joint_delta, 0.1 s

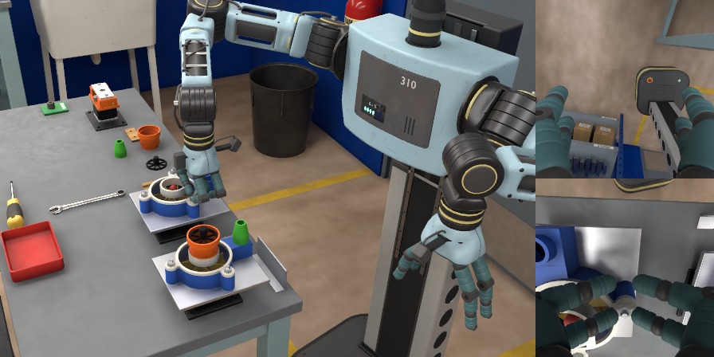R joints 106 53 -114 112 95 -76 -24, 441 -205 941, 0 1 -100, 17 99 1, 13, tips 19 -15 109, 19 14 109, -19 14 109, -19 -14 109. L joints 128 83 -115 124 -79 98 -50, 372 334 1045, 0 0 -100, 0 -100 0, 112, tips 19 66 131, 19 -66 131, -19 -66 131, -19 66 131. Torso joints 704. Base. Camera 1029 686 1682, -55 -64 -54, -77 64 3

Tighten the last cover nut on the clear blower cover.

R499514502501494493176501t500501500i500500500m500501500r500499500 B500500500
